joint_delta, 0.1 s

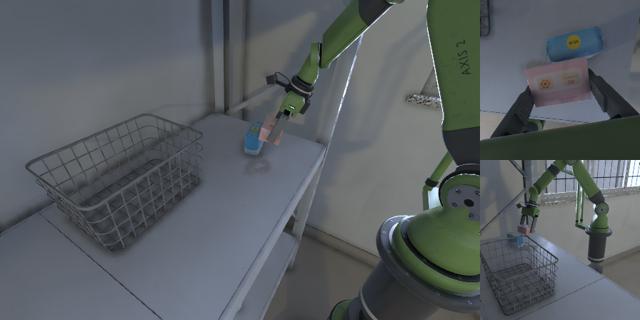R joints 37 30 106 21 40 91, 401 -213 94, 35 10 -93, 30 -96 0, 86. Camera 174 369 427, 41 -70 -59, -85 -53 3

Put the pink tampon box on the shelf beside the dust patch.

R461509552461429614498
